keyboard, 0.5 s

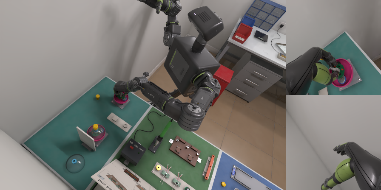R 79 288 729, -40 -5 -92, -82 -43 38, 96, tips 15 -12 123, 21 106 124, 4 106 125, -13 107 122, -28 104 102. L 13 776 580, -1 100 0, 85 1 -53, 14, tips 16 -34 123, 23 -63 125, 6 -62 124, -10 -41 62, -21 -40 56. Base. Camera 856, 15 79 60, 98 -19 0

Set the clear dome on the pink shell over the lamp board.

L> r36 z9 thumb -1 9 2 index 1 -3 2 middle 0 -3 1 ring 0 0 4 little -1 1 4
